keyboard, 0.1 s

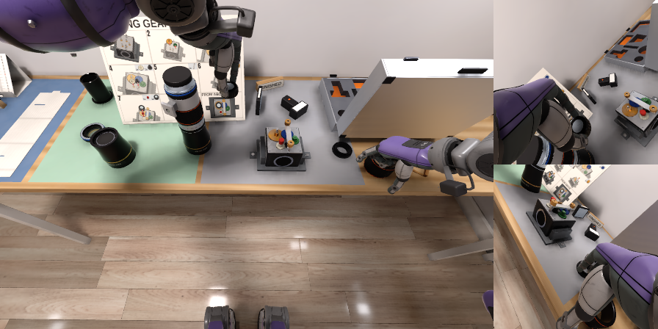R 320 441 260, 0 100 -1, -49 1 87, 59, tips 15 -4 124, 15 97 125, 7 43 74, -10 40 66. L -36 262 363, -1 100 0, -29 0 -96, 20, tips 15 -22 125, 15 -70 126, 6 -45 65, -10 -42 57. Base. Head 0 57. Camera 524, 0 84 54, 100 0 0

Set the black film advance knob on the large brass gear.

L> d20 f19 w4 x15
